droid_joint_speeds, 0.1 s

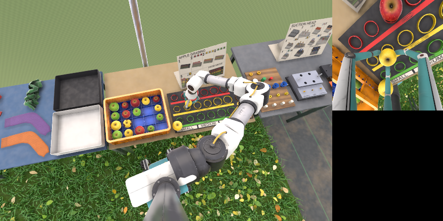R joints 69 69 -102 92 -100 59 14, 427 -386 95, -1 0 -100, -98 -22 1, 47, tips 0 -30 198, 26 16 199, -25 15 199. Torso joints 494. Base. Camera 27 -34 1253, 33 -13 -93, -39 -92 0

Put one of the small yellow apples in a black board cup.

[-0.16, -0.12, -0.02, -0.19, -0.02, -0.17, -0.03, 0.82, 0.000, 0.000, 0.000, 0.000, 0.000, 0.000, 0.000, 0.000, 0.000, 0.000, 0.000, 0.000, 0.00]
